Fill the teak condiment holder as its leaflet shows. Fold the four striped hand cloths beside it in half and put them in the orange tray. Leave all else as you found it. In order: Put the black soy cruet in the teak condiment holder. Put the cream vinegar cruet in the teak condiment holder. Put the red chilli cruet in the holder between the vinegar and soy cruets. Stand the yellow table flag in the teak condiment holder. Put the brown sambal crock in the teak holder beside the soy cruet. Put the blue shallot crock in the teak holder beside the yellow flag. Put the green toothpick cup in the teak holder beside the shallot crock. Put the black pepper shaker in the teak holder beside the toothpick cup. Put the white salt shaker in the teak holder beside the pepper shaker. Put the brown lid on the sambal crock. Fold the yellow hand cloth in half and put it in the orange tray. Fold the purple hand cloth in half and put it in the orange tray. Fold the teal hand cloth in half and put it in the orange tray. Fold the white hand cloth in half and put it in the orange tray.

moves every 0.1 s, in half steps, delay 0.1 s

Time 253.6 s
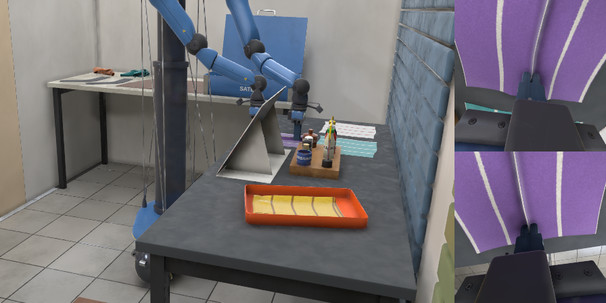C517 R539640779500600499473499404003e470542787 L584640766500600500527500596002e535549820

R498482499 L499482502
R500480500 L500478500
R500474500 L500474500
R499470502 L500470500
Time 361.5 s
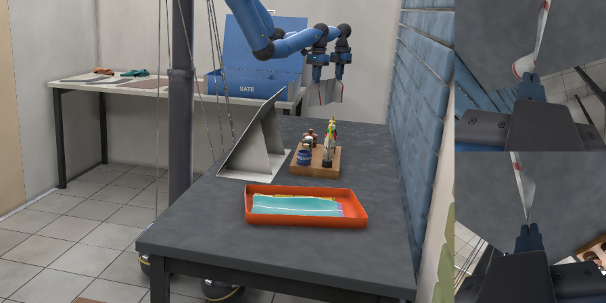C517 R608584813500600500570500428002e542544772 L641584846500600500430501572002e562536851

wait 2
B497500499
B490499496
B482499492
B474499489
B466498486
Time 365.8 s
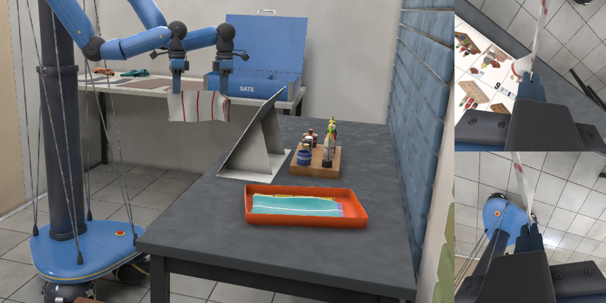C517 R455584708500600500521500402003e377544708 L500584717500600499479501598002e436536764

B520434472
B520435472
B519438473
B518440474
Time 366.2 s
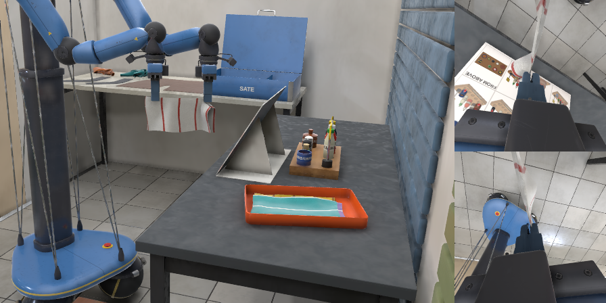C517 R440584668500600500512500401003e363544676 L486584674500600500488500599002e426536726

B518443476
B517448478
B515453480
B513459482
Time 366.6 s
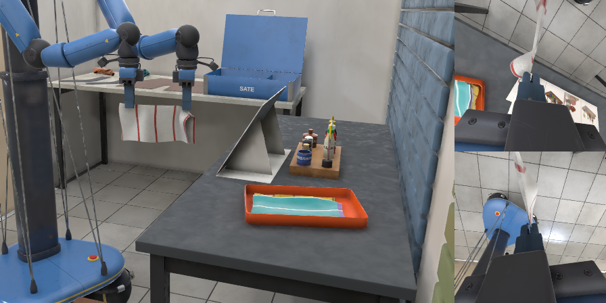C517 R424584635500600500505500400003e348544649 L471584637500600500495500600002e415536694

B511465485
B509472488
B507479491
B504486493
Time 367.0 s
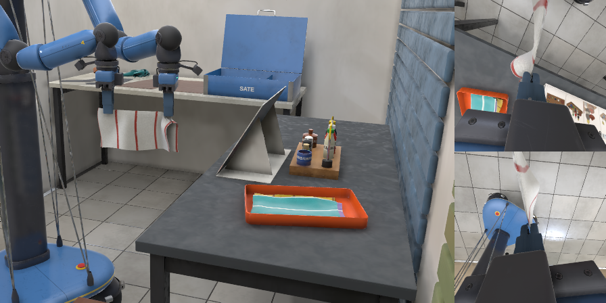C517 R413584615500600500500500400003e338544632 L460584615500600500500500600002e407536675

B502494497
hold
B503501500
B506502500
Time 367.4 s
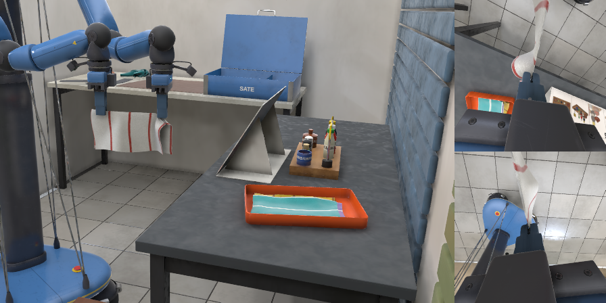C517 R411584611500600500499500400003e336544629 L457584610500600500501500600002e405536670

B508503500
B510503499
B513503499
B516505500
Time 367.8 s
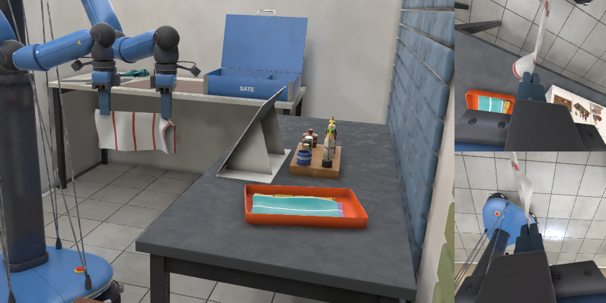C517 R414584610500600500498500400003e339544627 L461584609500600499501501600002e408536669

B517506500
B519507499
B521507499
B523508500
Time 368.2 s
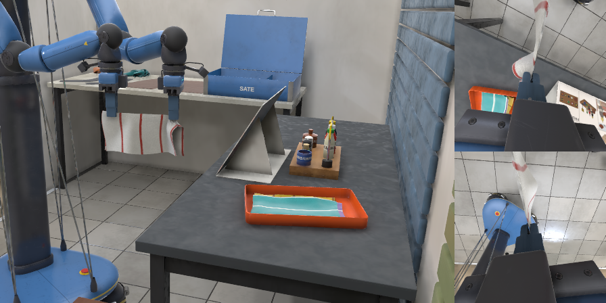C517 R421584606500600500498500400003e346544623 L467584605500600499501501600002e415536665

B525508500
B527509499
B528510499
B529510499
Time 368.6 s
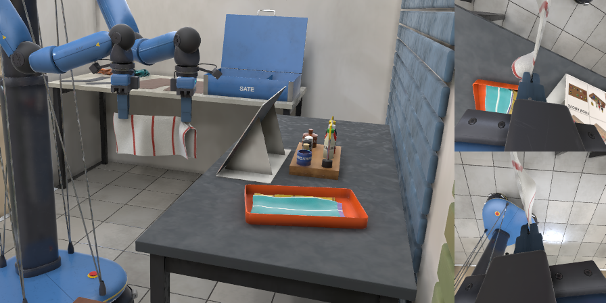C517 R431584600500600500498500400003e356544618 L478584599500600499502501600002e426536659

B530510499
B531511499
B532512499
B533511499
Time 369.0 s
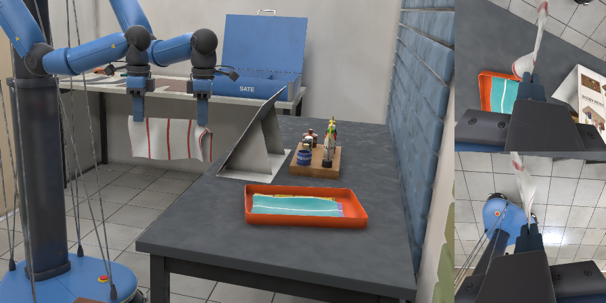C517 R444584593500600500498500400003e368544611 L490584592500600499502501600002e438536652

B534511499
B534511499
B534512499
B533512499
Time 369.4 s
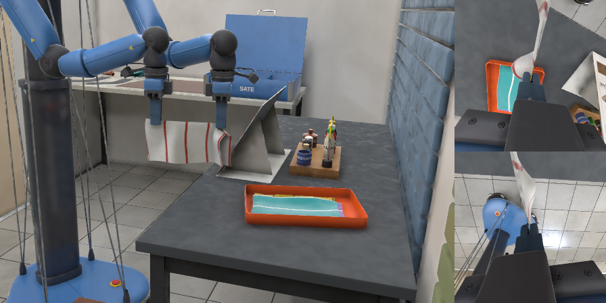C517 R457584585500600500498500400003e382544604 L504584584500600499502501600002e452536645

B533512499
B533511499
B533511500
B532511500
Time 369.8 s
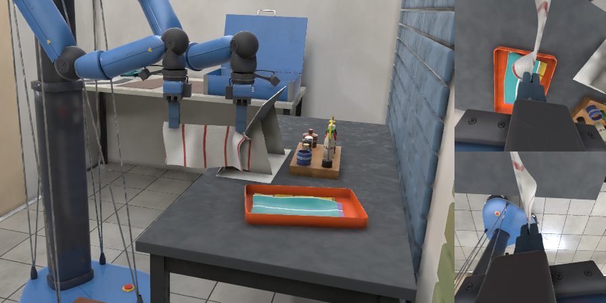C517 R471584578500600500497500400003e396544597 L518584577500600499503501600002e466536637

B531511499
B530510499
B528509499
B526509499
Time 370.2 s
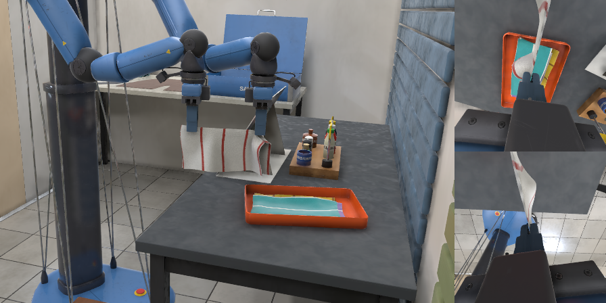C517 R484584571500600500497500400003e409544590 L531584569500600500503500600002e479536630

B525509499
B524508499
B522507500
B519507500
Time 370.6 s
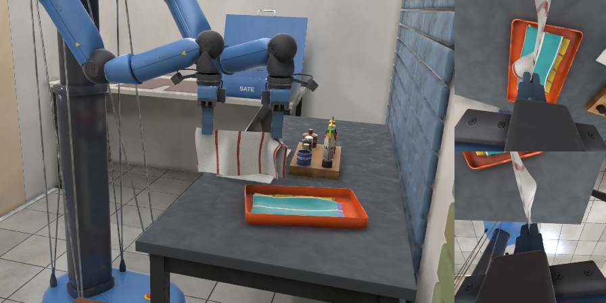C517 R495584565500600500497500400003e419544584 L541584563500600499503501600002e490536624

B517506500
B515505499
B513504499
B511504500
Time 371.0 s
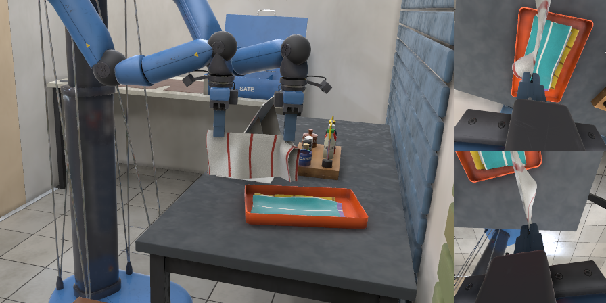C517 R502584561499600500497500400003e427544580 L549584559500600500503500600002e497536620

B509503500
B506502500
B503501500
hold
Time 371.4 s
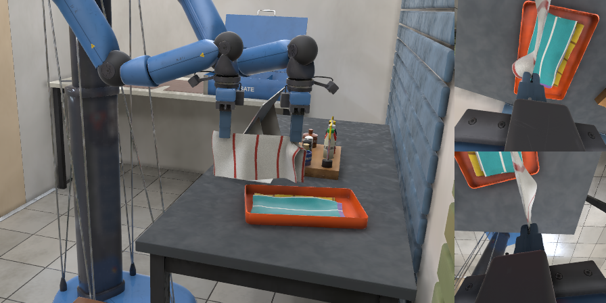C517 R506584559500600500497500400003e430544578 L552584557500600500503500600002e501536618

hold
hold
hold
hold
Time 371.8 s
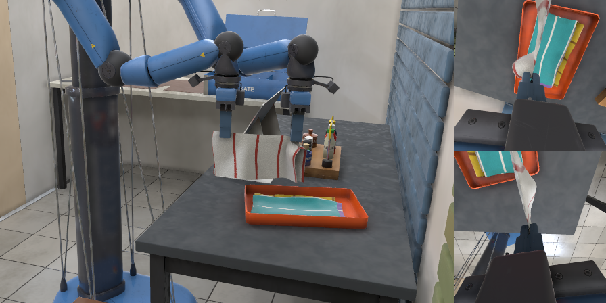C517 R506584559500600500497500400003e431544578 L552584557500600499503501600002e501536618

hold
hold
B504503501
B511508502
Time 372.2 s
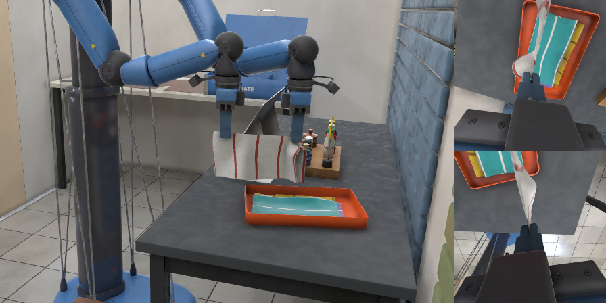C517 R506584559500600500497500400003e431544578 L552584557500600500503501600002e501536618

B518512503
B523515504
B526517505
B528519505
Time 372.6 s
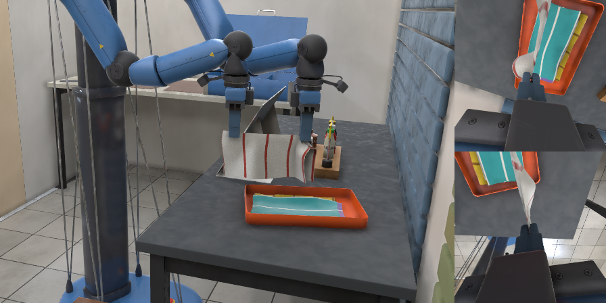C517 R514583558500600500498500400003e439544576 L560583557500600499502501600002e509536617

B527519504
B525517504
B520514504
B515510503
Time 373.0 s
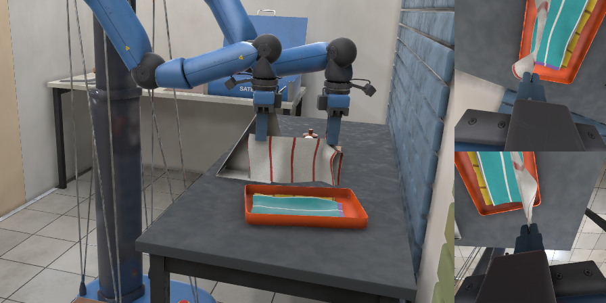C517 R531584556499600500499500400003e455544573 L577584555500600500501500600002e524536615

B509506502
B504502501
hold
hold
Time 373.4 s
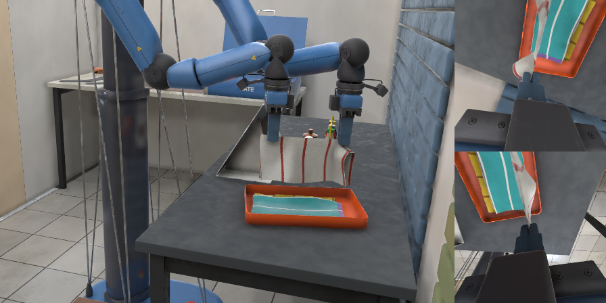C517 R537584555499600500500500400003e461544572 L583584555500600499500501600002e530536615

hold
hold
hold
hold
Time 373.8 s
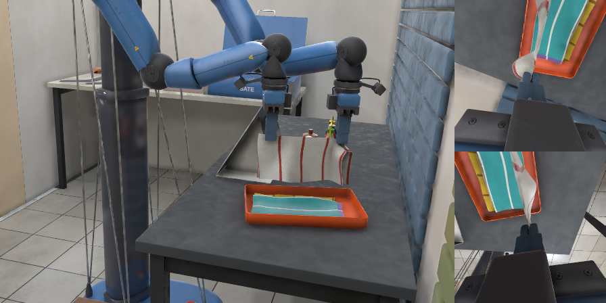C517 R535583556500600500500500400003e460544572 L582584555500600499500501600002e530536615

hold
hold
hold
R499510501 L499508501
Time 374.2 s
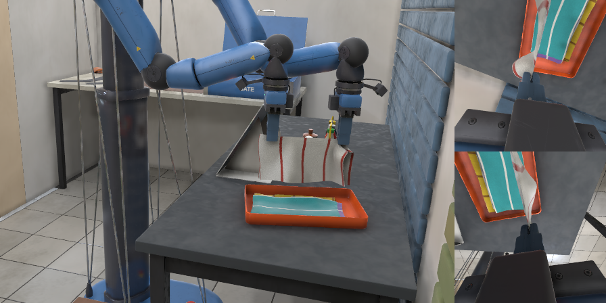C517 R536584555500600500500500400003e460544572 L583584555500600499500501600002e530536615

R500524503 L500522503500502500500
R501534504 L503534503
R503542503499502499500 L503540503
R503546503 L503544503
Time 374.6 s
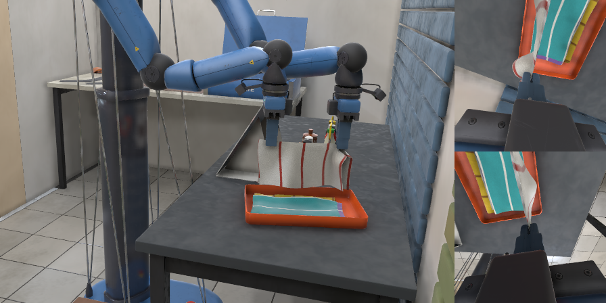C517 R536588556500600500500500400003e460544573 L583588556500600500501500600002e530536615

R500544503 L501544504
R499542504 L500542503
R500542506 L500542503
R501538507 L503538506501502499500
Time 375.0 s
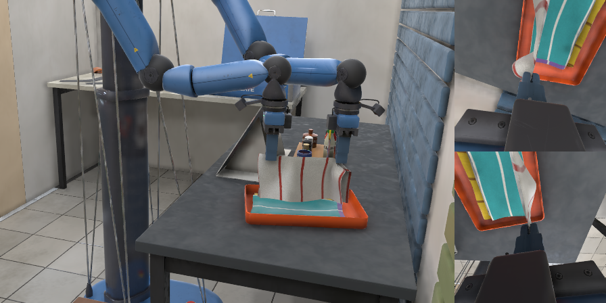C517 R537598557500600500499500400003e458545573 L583598556500600500501500600002e530536616

R503534508 L503534508
R500528511 L501528510
R500520514 L500522514
R500516517 L500516517
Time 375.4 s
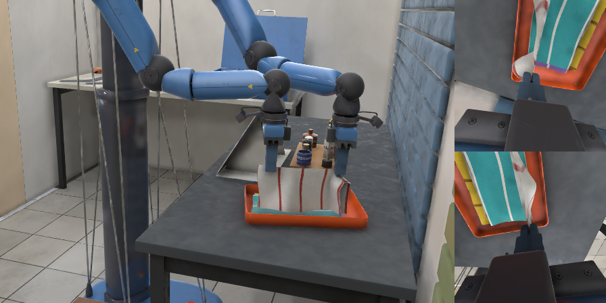C517 R537606558500600499499499400003e458545574 L584606558500600500502500600002e530537616

R499514518 L499512518
R499514518 L499512518
R499512518 L500514520
R500512520 L502514518
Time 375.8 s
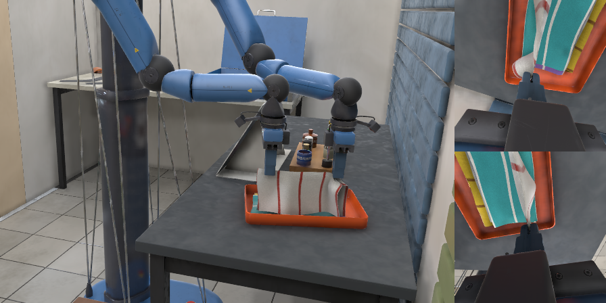C517 R537610562500600499499499400003e458545575 L583610562500600500502500600002e529539619

R500514520 L500514520
R500514520 L499512521
R500512520 L500512520
R499508516 L500508514
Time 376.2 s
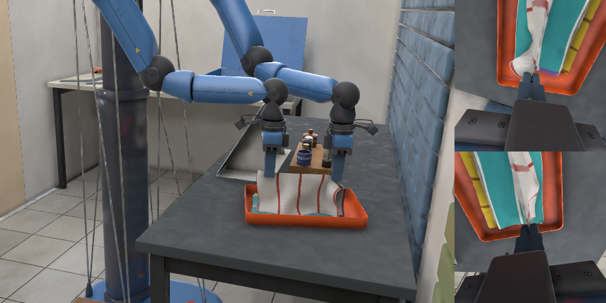C517 R537613567500600499499499400003e458546577 L584613566500600500502500600002e528541622

R499504510 L500506508
R499502504 L501502504
hold
L500498500
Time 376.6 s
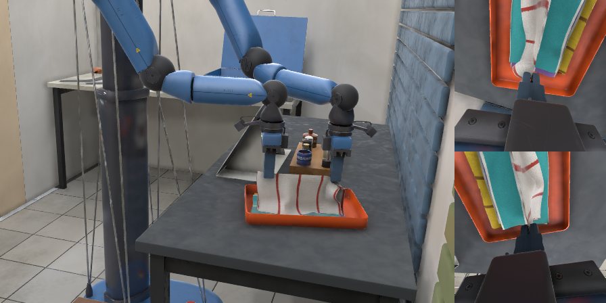C517 R537614569500600499499499400003e458546578 L584614568500600500502500600002e527542623

hold
hold
R500504506501500501500 L500504506
R500508511 L500508511
R500512517 L500512517497498500500
